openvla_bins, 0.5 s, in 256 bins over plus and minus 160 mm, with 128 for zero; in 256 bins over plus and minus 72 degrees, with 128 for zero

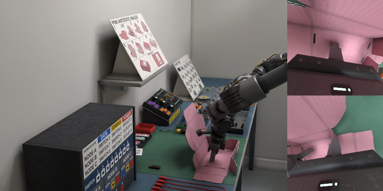R 359 189 2035, -46 83 31, 36 -14 92, 0. L 322 296 1907, -10 85 51, 39 -44 81, 0. Base. Camera 814, -1 -96 -27

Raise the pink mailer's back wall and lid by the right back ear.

140 140 126 129 128 130 0 128 128 128 128 128 128 0 128 128 128
